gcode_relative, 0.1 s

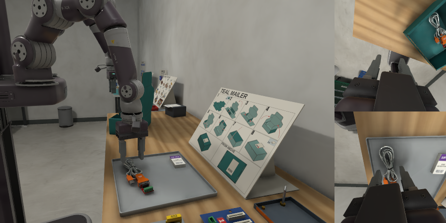R 329 -440 56, -1 0 -100, 100 3 -1, 51. L 411 232 194, 0 0 -100, -1 -100 0, 51. Base. Camera 149 -1034 355, 45 87 -22, 89 -45 3

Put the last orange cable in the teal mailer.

T1 G91 G1 X1.0 Y-0.6 Z-8.8 A0.0 B0.0 C0.0 S46.1
